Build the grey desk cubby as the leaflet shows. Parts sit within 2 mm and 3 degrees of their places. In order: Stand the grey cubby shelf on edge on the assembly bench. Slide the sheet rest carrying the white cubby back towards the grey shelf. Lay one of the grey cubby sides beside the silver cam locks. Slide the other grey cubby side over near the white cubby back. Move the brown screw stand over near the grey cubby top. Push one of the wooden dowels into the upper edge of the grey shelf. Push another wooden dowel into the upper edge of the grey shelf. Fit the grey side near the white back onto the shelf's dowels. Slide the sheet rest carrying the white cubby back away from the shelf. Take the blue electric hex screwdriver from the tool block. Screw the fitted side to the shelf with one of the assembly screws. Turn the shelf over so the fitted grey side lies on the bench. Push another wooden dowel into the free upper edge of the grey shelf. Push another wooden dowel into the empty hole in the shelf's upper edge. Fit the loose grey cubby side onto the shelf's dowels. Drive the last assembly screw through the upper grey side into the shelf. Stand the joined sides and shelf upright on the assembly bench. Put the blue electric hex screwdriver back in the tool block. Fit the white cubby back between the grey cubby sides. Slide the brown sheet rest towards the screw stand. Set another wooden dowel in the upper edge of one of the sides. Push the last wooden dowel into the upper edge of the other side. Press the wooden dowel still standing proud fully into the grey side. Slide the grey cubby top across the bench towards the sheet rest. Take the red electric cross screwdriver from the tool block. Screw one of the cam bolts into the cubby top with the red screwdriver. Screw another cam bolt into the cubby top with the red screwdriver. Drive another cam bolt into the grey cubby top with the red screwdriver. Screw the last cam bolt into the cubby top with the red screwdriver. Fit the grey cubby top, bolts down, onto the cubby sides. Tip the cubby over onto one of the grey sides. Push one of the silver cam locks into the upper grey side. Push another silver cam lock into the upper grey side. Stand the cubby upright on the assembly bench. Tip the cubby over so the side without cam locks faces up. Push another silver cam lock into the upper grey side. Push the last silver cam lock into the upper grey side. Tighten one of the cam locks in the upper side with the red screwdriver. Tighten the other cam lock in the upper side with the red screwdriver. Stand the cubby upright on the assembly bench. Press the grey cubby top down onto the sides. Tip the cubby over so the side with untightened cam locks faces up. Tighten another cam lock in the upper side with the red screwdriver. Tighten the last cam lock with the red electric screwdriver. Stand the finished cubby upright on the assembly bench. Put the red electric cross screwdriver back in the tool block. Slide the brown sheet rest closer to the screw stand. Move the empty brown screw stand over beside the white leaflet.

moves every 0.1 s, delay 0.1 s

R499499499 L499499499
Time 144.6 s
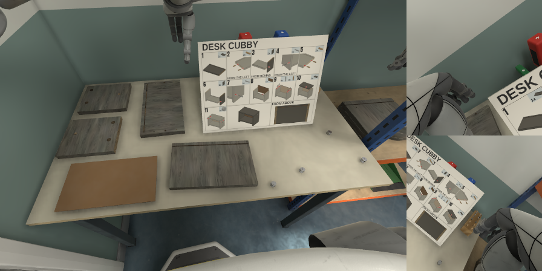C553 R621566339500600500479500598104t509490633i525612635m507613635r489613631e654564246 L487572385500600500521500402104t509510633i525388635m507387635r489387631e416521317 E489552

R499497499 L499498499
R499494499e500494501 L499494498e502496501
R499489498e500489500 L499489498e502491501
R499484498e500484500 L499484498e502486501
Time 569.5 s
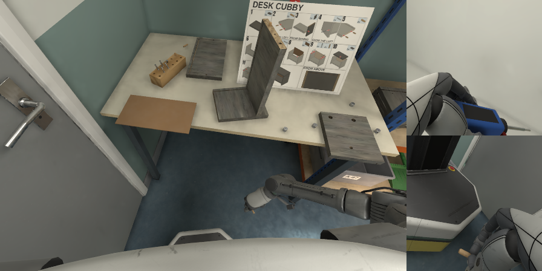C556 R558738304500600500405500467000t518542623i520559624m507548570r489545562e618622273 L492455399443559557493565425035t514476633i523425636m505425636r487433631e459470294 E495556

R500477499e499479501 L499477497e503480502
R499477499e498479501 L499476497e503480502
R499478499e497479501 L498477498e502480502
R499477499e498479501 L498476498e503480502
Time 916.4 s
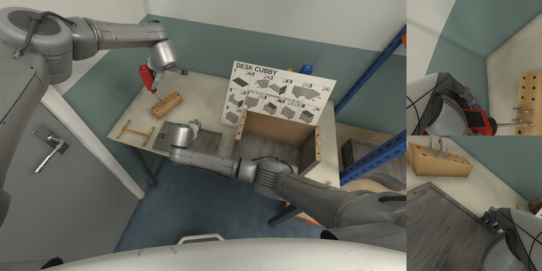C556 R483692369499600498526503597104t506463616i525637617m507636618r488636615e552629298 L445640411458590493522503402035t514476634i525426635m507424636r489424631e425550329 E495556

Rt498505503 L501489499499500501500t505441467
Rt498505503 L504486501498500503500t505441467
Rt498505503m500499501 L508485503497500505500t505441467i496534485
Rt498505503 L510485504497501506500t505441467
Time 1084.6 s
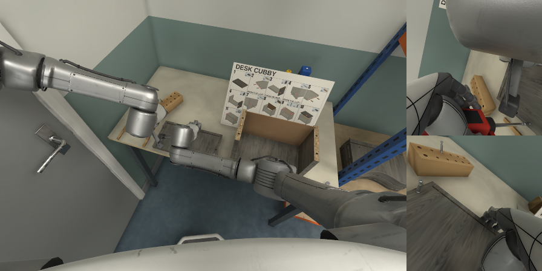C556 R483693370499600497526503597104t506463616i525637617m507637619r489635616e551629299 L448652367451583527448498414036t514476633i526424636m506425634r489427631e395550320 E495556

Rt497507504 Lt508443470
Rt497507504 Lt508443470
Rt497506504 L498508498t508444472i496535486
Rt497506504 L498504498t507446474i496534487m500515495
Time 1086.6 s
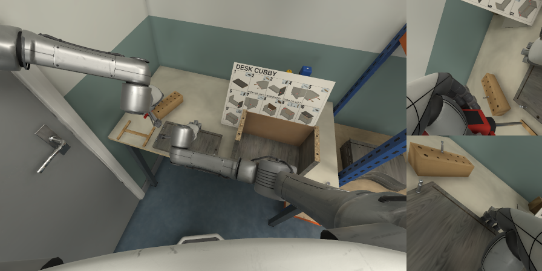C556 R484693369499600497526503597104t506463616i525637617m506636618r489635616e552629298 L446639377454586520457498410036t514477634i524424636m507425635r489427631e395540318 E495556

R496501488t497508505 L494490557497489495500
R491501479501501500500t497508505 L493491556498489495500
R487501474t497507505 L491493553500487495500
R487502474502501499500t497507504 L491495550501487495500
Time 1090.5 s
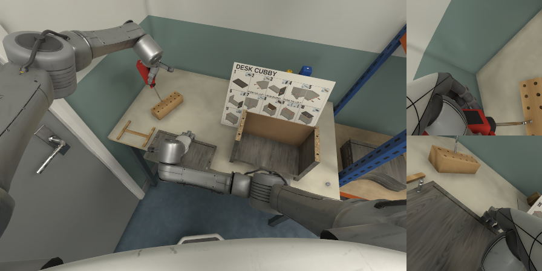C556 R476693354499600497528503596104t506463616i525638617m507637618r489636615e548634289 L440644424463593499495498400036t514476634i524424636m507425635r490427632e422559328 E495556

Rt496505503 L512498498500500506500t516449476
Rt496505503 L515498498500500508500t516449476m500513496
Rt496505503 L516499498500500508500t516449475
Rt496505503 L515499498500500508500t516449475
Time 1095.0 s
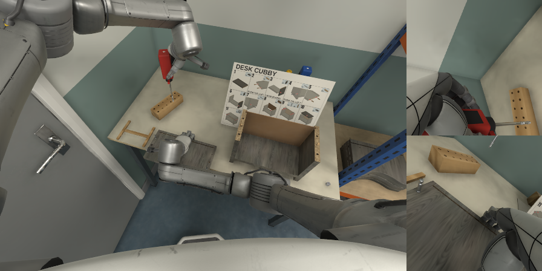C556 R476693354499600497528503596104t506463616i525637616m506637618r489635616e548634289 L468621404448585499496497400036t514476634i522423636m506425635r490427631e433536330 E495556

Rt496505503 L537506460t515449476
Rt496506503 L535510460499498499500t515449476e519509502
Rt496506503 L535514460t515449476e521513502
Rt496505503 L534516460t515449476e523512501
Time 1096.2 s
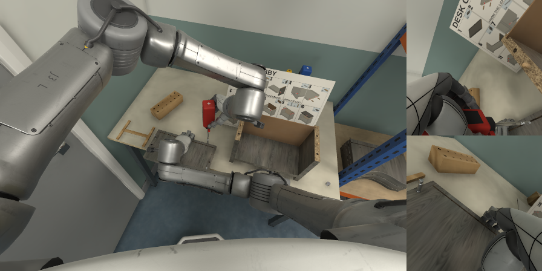C556 R475693354499600497528503596104t506463616i525637616m507637618r489635616e547634290 L508640358448586498497496400036t514476634i522423636m506425635r490427631e461545329 E495556

Rt495505503 L513509481500501501500t515449476
Rt495505503 L508504488t515449476
Rt495506503 L504501494t515449476
Rt495506503 Lt515449476
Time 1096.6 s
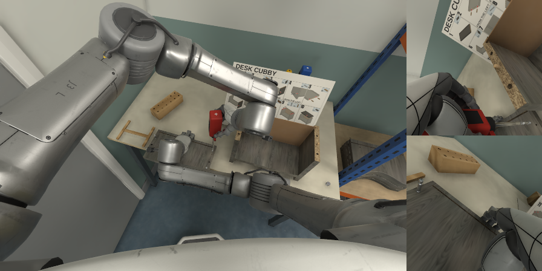C556 R475693354499600497528503596104t506462616i525637616m507637618r489635616e547634290 L513644352447585499496496400036t514476634i522423636m506425635r490427631e467548327 E495556

Rt495506503 Lt515449476
Rt495505503 L499498499t515449476
Rt495505503 Lt515449476
Rt495505503 Lt515449476
Rt495506503i500498502 L498498499t515449476
Rt495506503 Lt515449476
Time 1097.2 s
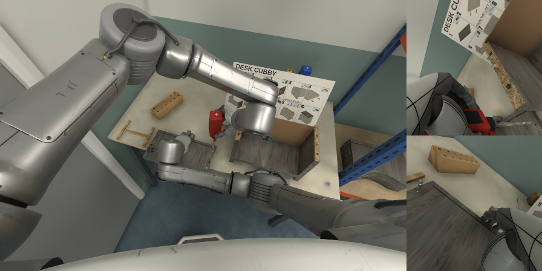C556 R475693354499600497528503596104t506462616i525637617m507637618r489635616e547634290 L513644352448585499496496400036t514476634i522423636m506425635r490427631e468549327 E495556

Rt495506503 Lt515449476
Rt495506503i500498501 Lt515449476
Rt495505503 Lt515449476
Rt495505503 L500500499t515449476
Rt495505503 L498504497t515449476
Rt496506503 L497508496t515449476
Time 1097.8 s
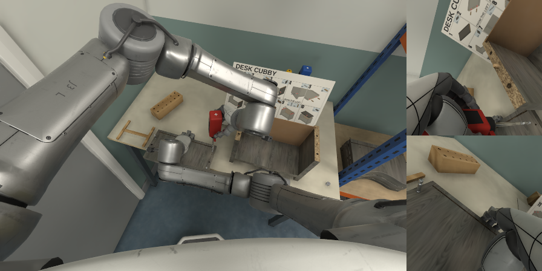C556 R475693354499600497528503596104t506462616i525637617m507636618r489635616e547634290 L513644352448585499496496400036t514476634i522423636m506425635r490427631e467549327 E495556

Rt496506503 L498507497t515449476
Rt496506503 L499503498t515449476
Rt496505503 L500501499t515449476
Rt496505503 Lt515449476
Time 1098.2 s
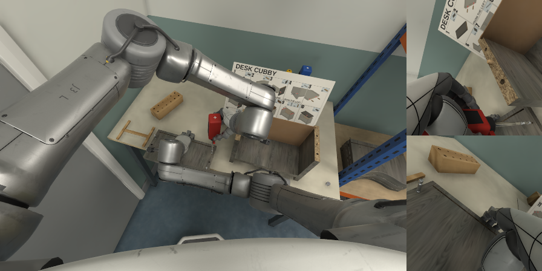C556 R475693354499600497528503596104t506463616i525637617m507637618r489635616e547634290 L512647351447585499496496400036t514476634i522423636m506425635r490427631e468551327 E495556

Rt496505503 Lt515449476
Rt496506503 Lt515449476
Rt496506503 Lt515449476
Rt496506503 Lt515449476
Rt496505503 Lt515449476
Rt496505503 L499499498500501499500t515449476
Rt496505503 Lt515449476
Rt496506503 Lt515449476m500513496
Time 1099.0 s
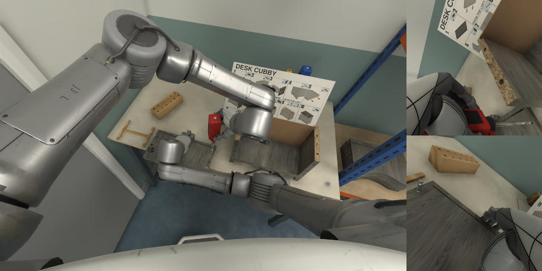C556 R475693354499600497528503596104t506463616i525637617m507636618r489635616e547634290 L512647351448585499496496400036t514476634i522423636m506425635r490427631e467551327 E495556

Rt496506503 L499500499t515449476
Rt496506503 L499501499t515449476
Rt496505503 Lt515449475
Rt496505503 L500500499t515449475
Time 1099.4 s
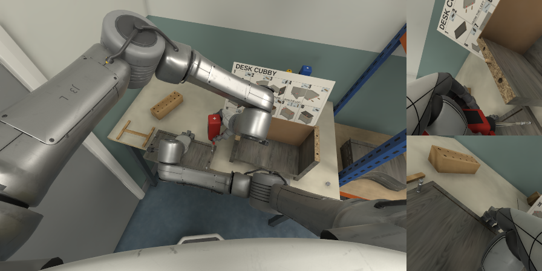C556 R475693354499600497528503596104t506463616i525637617m507637618r489635616e547634290 L512648351448586499495496400036t514476634i522423636m506425635r490427631e467551327 E495556

Rt496505503 L500500499t515449475
Rt496506503 Lt515449476
Rt496506503 Lt515449476
Rt496506503 Lt515449475
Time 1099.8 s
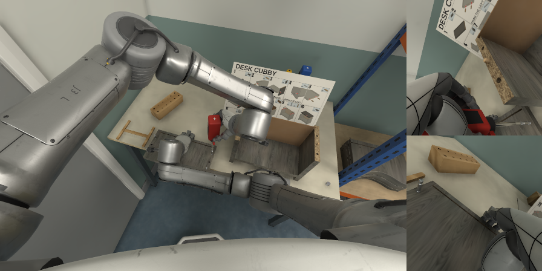C556 R475693354499600497528503596104t506463616i525637617m507636618r489635616e547634290 L512649351448586499495496400036t514476634i522423636m506425635r490427631e467552327 E495556

Rt496505503 Lt515449475
Rt496505503 L499499499t515449476
Rt496505503 Lt515450476
Rt496506503 Lt515449476
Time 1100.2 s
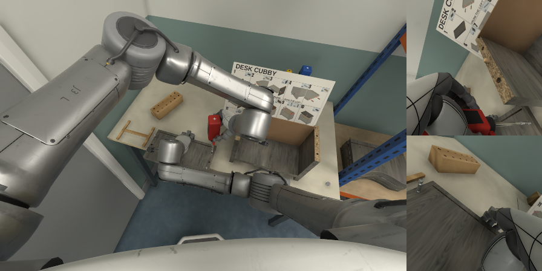C556 R475693354499600497528503596104t506463616i525637617m507637618r489635616e547634290 L512649351448586499495496400036t514476634i522423636m506425635r490427631e467552327 E495556

Rt496506503 L500498498t515449476
Rt496506503 L500499498t515449476
Rt496505503 L500501498t515449476
Rt496505503 L499502499t515449476
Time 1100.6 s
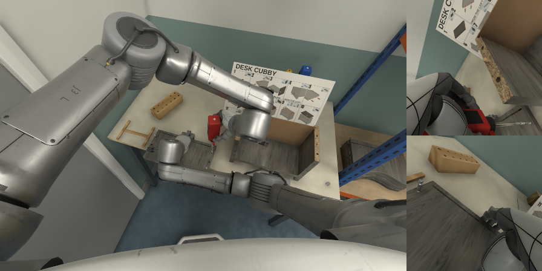C556 R475693354499600497528503596104t506463616i525637617m507637618r489635616e547634290 L512649351448586499495496400036t514476634i522423636m506425635r490427631e467552327 E495556

Rt496505503 L499502499t515449475
Rt496506503 L499502498t515449475
Rt496506503 Lt515450476
Rt496506503 Lt515450476
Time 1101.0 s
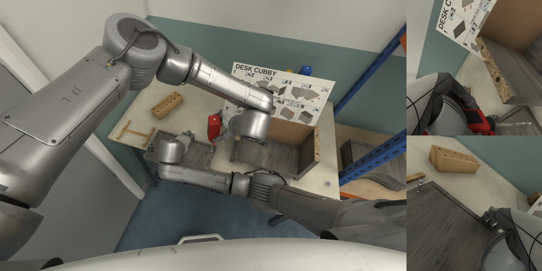C556 R475693354499600497528503596104t506463616i525637617m507637618r489635616e547634290 L512649351448585499496496400036t514476634i522423636m506425635r490427631e468552327 E495556

Rt496505503 Lt515450476
Rt496505503 Lt515450476
Rt496505503 Lt515450476
Rt496505503 Lt515450476
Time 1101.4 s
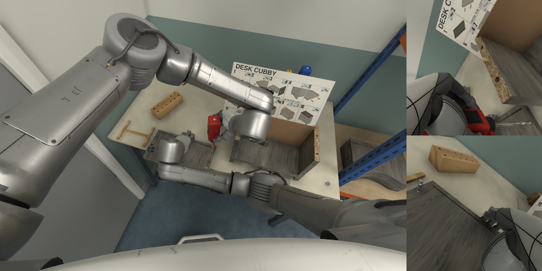C556 R475693354499600497528503596104t506463616i525638617m507637618r489635616e547634290 L512649351448585499496496400036t514476634i522423636m506425635r490427631e468552327 E495556

Rt496506503 Lt515450476
Rt496506503 Lt515450476
Rt496506503 Lt515450476
Rt496505503 Lt515450476
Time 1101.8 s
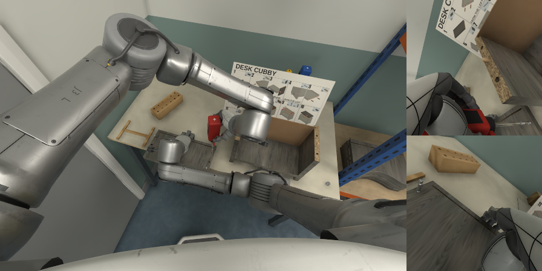C556 R475693354499600497528503596104t506463616i525638617m507637618r489635616e547634290 L512649351448585499496496400036t514476634i522423636m506425635r490427631e468552327 E495556

Rt496505503 Lt515450476
Rt496505503 Lt515450476
Rt496505503 Lt515450476
Rt496506503 Lt515450476
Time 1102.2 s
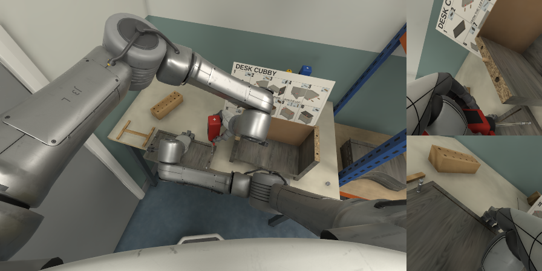C556 R475693354499600497528503596104t506463616i525637617m507637618r489635616e547634290 L512649351448585499496496400036t514476634i522423636m506425635r490427631e468552327 E495556

Rt496506503 Lt515450476
Rt496506503 Lt515450476
Rt496505503 Lt515450476
Rt496505503 Lt515450476
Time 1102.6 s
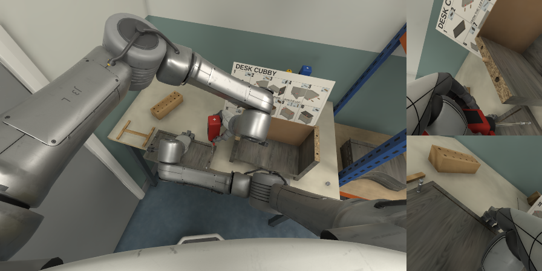C556 R475693354499600497528503596104t506463616i525638617m507637618r489635616e547634290 L512649351448586499496496400036t514476634i522423636m506425635r490427631e468552327 E495556

Rt496505503 L499502499t515446473i500534487m500515495
Rt496505503 L499504499t515444469i500536485m500516494r501509498
Rt496506503 L499506498t515443469i497537485
Rt496506503 L499507497t516443468i496537484r500509497
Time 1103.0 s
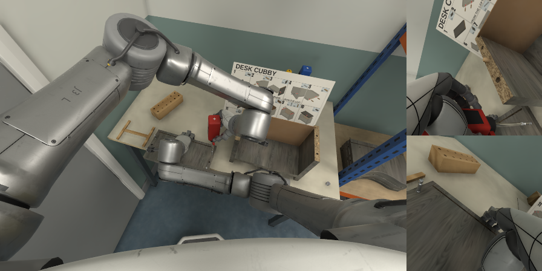C556 R475693354499600497528503596104t506463616i525638617m507637618r489635616e547634290 L512649351448585499496496400036t514476634i526424636m507425635r490426631e468552328 E495556

Rt496505503 L499507498t515443468i500536485
Rt496505503 Lt515443468
Rt496505503 L499507498t508444471r499508498
Rt496505503 L498507499t508444471
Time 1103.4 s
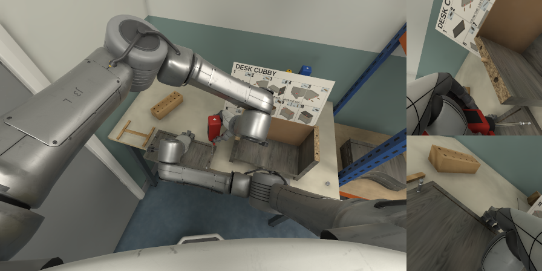C556 R475693354499600497528503596104t506463616i525638617m507637618r489636616e547634290 L512650351448585499496496400035t514476633i519423635m506425635r490427631e468553328 E495556

Rt496505503 L498507499t508444471
Rt496505503 L498507499t508444471
Rt496505503 Lt508444471
Rt496505503 L498507499t508444471
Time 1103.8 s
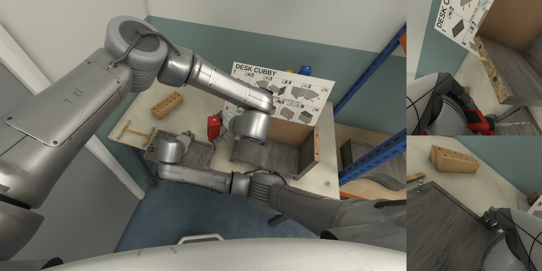C556 R475693354499600497528503596104t506463616i525638617m507637618r489636616e547634290 L512650351448585498496496400035t514476633i519423635m505425635r489427631e468553328 E495556

Rt496505503 Lt508444471
Rt496505503 L498507499t508444471
Rt496505503 L499507499t508444471
Rt496505503 L499507499t508444471
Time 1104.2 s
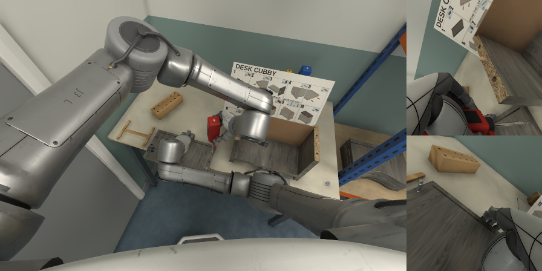C556 R475693354499600497528503596104t506463616i525638617m507637618r489636616e547634290 L512651351448585498497496400035t514476633i519423635m505425635r489427631e468553328 E495556

Rt496505503 Lt508444471
Rt496505503 L498507499t508444471
Rt496505503 L498508499t508444471
Rt496505503 Lt508444471
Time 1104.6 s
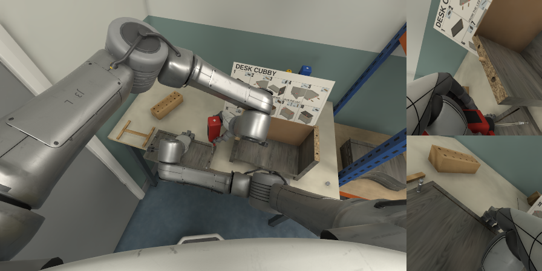C556 R475693354499600497528503596104t506463616i525638617m507637618r489636616e547634290 L512651351448585498497495400035t514476633i519423635m505425635r489428631e468554328 E495556

Rt496505503 Lt508444471
Rt496505503 Lt508444471
Rt496505503 Lt508444471
Rt496505503 Lt508444471
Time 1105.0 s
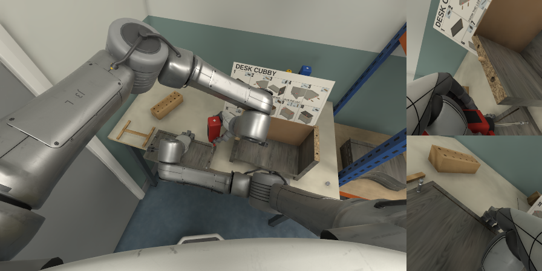C556 R475693354499600497528503596104t506463616i525638617m507637618r489636616e547634290 L512651351448585498497495400035t514476633i519423635m505425635r489428631e468554328 E495556

Rt496505503 Lt508444471
Rt496505503 Lt508444471
Rt496505503 L498507498t508444471
Rt496505503 Lt508444471
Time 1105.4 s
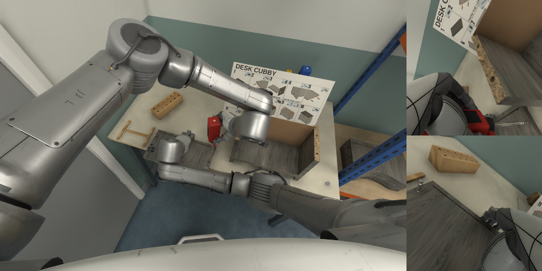C556 R475693354499600497528503596104t506463616i525638617m507637618r489636616e547634290 L512652351448585498497495400035t514476633i519423635m505425635r489428631e468554328 E495556

Rt496505503 L498508499t508444471
Rt497505503 Lt508444471
Rt497505503 L498507499t508445472i503536486
Rt497505503 L498503498t507447474i503535487
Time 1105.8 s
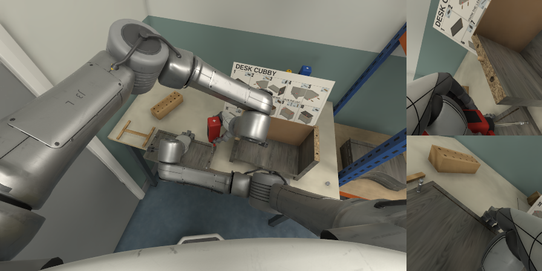C556 R475693354499600497528503596104t506463616i525638617m507637618r489636616e547634291 L512652351448585498497496400036t514476633i518423635m505425635r489428631e468554328 E495556

Rt497505503 L498500498t507448475i501534487m501515495r500507498
Rt497505503 L499498497t507448476i495532488m499514495
Rt497506503 L500495497499501499500t507448476r499508498
Rt497506503 L499491498t507449476
